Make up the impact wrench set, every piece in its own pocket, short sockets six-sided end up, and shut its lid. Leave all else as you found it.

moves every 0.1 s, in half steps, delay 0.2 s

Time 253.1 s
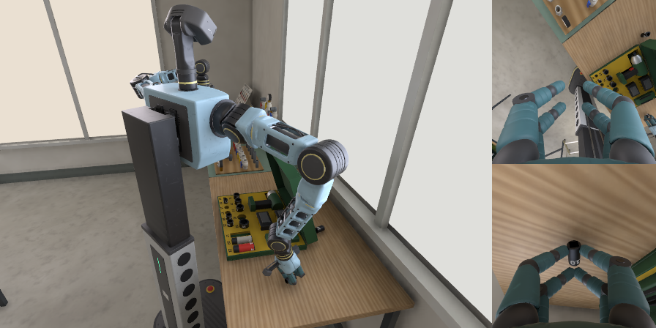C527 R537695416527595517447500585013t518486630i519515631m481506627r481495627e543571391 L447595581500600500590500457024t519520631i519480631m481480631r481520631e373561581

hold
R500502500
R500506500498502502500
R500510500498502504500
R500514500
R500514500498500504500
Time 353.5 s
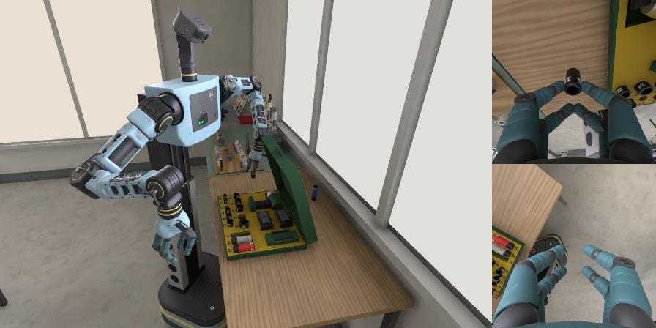C527 R449638388500600500430500429024t518480631i519521631m481520631r481480631e384600423 L497677575473596499487495401018t518516631i519481631m481494627r481506628e506573633

L412496409509538495500e530618435
L434494394517532494500e497662419
L448492373523528495500e468694392
L454490354523532497500e464690355
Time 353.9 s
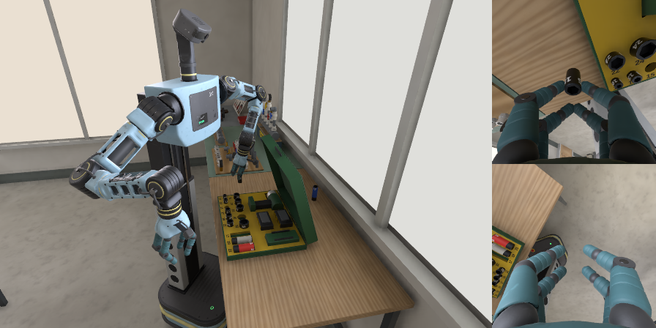C527 R449638388500600500430500429024t518480631i519521631m481520631r481480631e384600423 L482676562477597509465500406018t518516631i519481631m481494627r481506628e512589623

L455490344518542500500e474660324
L453496348505558507500e488616322
L453504362494568513500
L459518397488562515500
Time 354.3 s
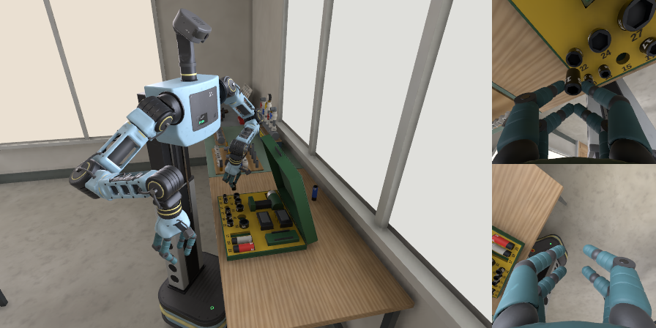C527 R449638388500600500430500429024t518480631i519521631m481520631r481480631e384599423 L476676540480595523447509416018t518516631i519481631m481494627r481506628e508615600

R500498504 L470532430488548513500
L482548464
L492558485
L496546496
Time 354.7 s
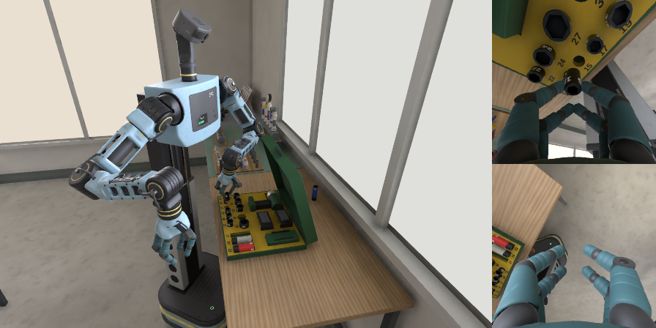C527 R449638388500600500430500429024t518480631i519521631m481520631r481480631e384600423 L470680526481595524425502434018t518516631i519481631m481494627r481506628e507621584

L500528502
hold
hold
hold
